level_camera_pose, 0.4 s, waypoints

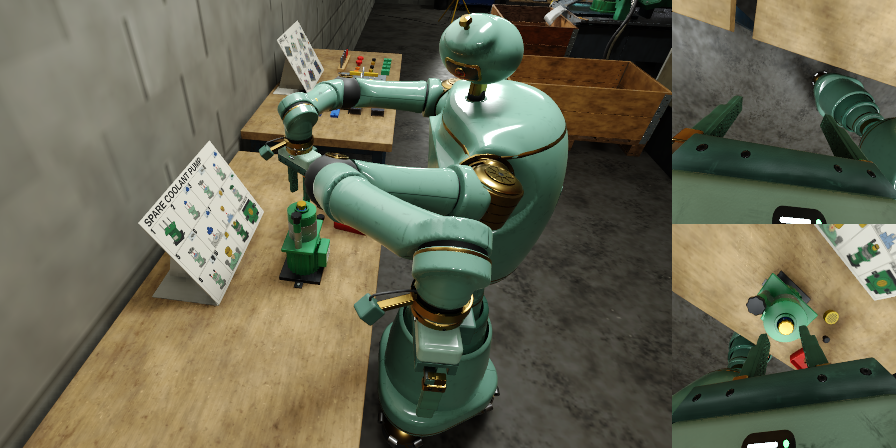R -81 578 854, -1 100 0, -70 -1 72, 42. L 126 493 308, 0 100 0, 10 0 99, 110. Base. Camera 853, 1 63 78, 100 -2 0
R480644463499600500430499572042 L531623327500600500510500599110 B500500500

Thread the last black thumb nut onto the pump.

R485650489500600500405500531042
